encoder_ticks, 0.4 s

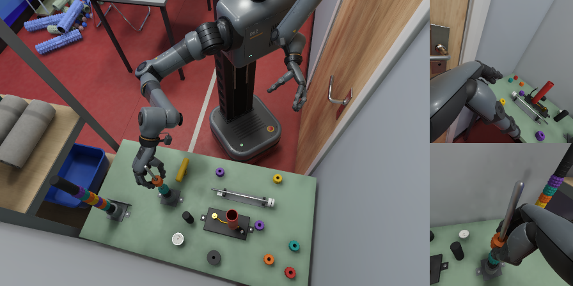R joints -30 60 42 120 40 -81 86, 404 -640 223, 41 8 -91, 18 -98 0, 31, tips 17 23 123, 26 70 125, 6 71 125, -13 42 57. L joints 151 35 -113 144 -146 58 33, 380 -99 265, 24 -83 -50, -97 -26 -3, 96, tips 17 13 122, 29 -106 124, 6 -107 125, -18 -107 121. Torso joints 580. Base. Camera 787 -549 1051, -43 16 -89, 49 87 -8
1702,2729,2526,3410,2507,1129,3023,31,17,23,123,26,70,125,6,71,125,-13,42,57,3765,2451,767,3684,388,2712,2420,96,17,13,122,29,-106,124,6,-107,125,-18,-107,121,580,0,0,2048

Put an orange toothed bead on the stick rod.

1687,2684,2453,3400,2438,1200,3043,16,17,31,122,26,66,124,6,66,124,-13,41,57,3762,2449,767,3684,385,2715,2422,96,17,13,122,29,-106,124,6,-107,125,-18,-107,121,581,0,0,2048
